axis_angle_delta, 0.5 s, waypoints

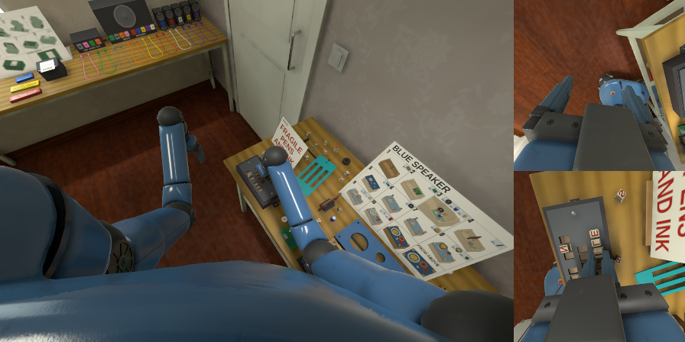R 538 51 840, 31 15 -94, 66 -74 10, 13. L 521 368 886, 0 0 -100, 0 -100 0, 94. Base. Camera 97 12 1586, 50 9 -86, 17 -98 0

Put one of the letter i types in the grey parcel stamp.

right position: -0.3 0.1 -0.8; rotation: -0.18 0.98 0.00 0.5; gripper: 1.1
left position: 0.0 0.0 0.0
base: 0.0 0.0 0.0
